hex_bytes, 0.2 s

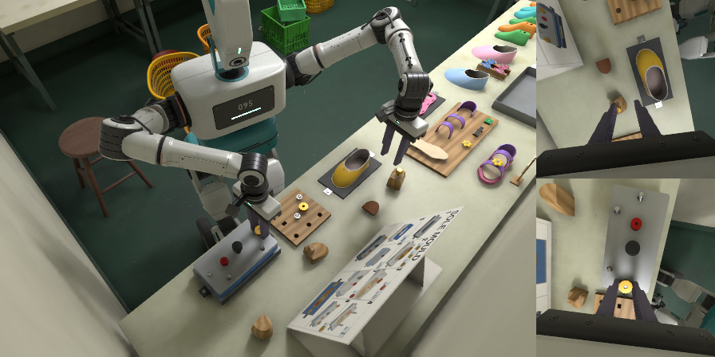R -55 875 528, 0 100 -1, -70 1 72, 29. L 344 821 747, 1 100 0, -56 0 83, 40. Base. Camera 954, -3 77 63, 100 4 0

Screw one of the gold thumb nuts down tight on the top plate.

7FB8028007EA7F59D5FFB800800800800800800AF7800800800
